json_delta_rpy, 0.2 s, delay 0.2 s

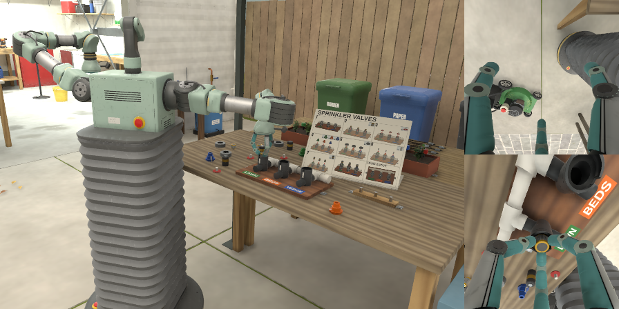R 265 -482 98, -1 0 -100, -83 55 1, 24, tips 0 -19 144, 18 10 145, -17 9 145. L 333 385 313, 0 0 -100, 0 -100 0, 142, tips 0 82 147, 71 -41 147, -71 -41 147. Base. Camera -1358 -730 644, 92 22 -32, 24 -97 2

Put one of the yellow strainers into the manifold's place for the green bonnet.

{"right": {"position": {"x": 19.8, "y": 12.9, "z": 14.6}, "rotation": {"roll": -0.1, "pitch": -0.1, "yaw": 2.6}, "grip": 0.34, "thumb": {"thumb_x": 0.0, "thumb_y": -0.8, "thumb_z": 0.3}, "index": {"index_x": 2.2, "index_y": 1.0, "index_z": 0.0}, "middle": {"middle_x": 0.3, "middle_y": 0.5, "middle_z": 0.4}}, "left": {"position": {"x": 0.1, "y": -0.3, "z": 0.1}}}
